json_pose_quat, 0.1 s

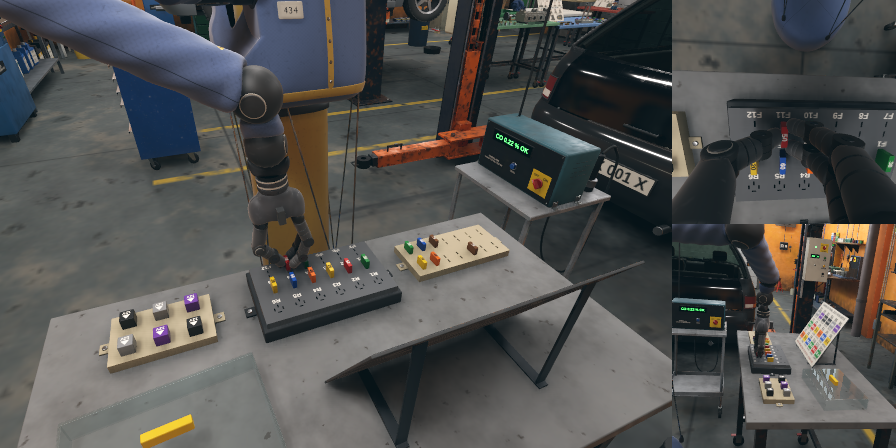R 618 -243 79, 0 7 -100, 6 100 7, 2, tips 0 -12 175, 15 12 177, -15 13 177. Base. Camera 1257 -403 620, -75 33 -57, 40 92 0
{"arm": {"position": [0.618, -0.243, 0.079], "rotation": [0.001, 0.030, 0.999, 0.034], "gripper": 0.002, "thumb": [0.000, -0.012, 0.175], "index": [0.015, 0.012, 0.177], "middle": [-0.015, 0.013, 0.177]}, "base": [0.000, 0.000, 0.000]}

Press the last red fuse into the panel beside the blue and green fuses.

{"arm": {"position": [0.618, -0.244, 0.076], "rotation": [0.002, 0.030, 0.999, 0.034], "gripper": 0.000, "thumb": [0.000, 0.013, 0.161], "index": [0.015, -0.008, 0.168], "middle": [-0.015, -0.008, 0.168]}}
